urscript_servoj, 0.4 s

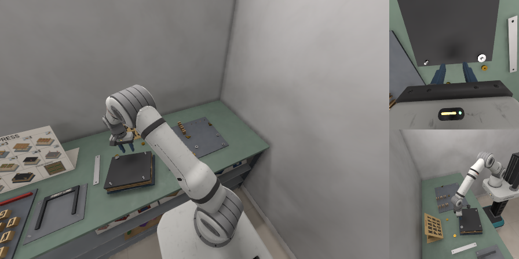R joints -27 46 85 5 53 37, 588 288 994, -10 3 -99, 23 97 0, 42. Torso joints 611. Base. Camera -3 116 1644, 64 -29 -71, -42 -91 0
servoj([-0.4744, 0.8070, 1.4818, 0.0846, 0.9315, 0.6509])
rq_move(158)
set_torso([0.611])
set_base([0.000, 0.000, 0.0000])

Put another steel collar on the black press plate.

servoj([-0.3306, 0.7104, 1.7032, 0.0727, 0.8188, 0.5082])
set_base([0.000, 0.000, 0.0003])
